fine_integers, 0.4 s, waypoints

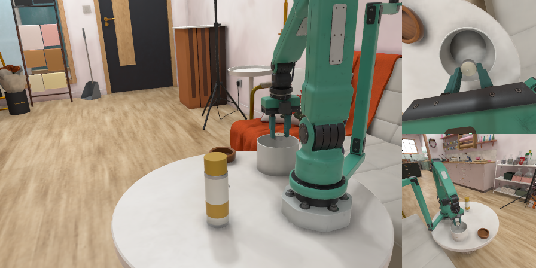R 193 -177 578, 0 0 -100, -67 -74 0, 36. Camera -251 732 931, 61 -72 -33, -77 -64 -5
19286,-17652,57809,29281,-11359,36,3564

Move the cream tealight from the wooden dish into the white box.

19216,-17619,50750,29285,-11355,26,3409
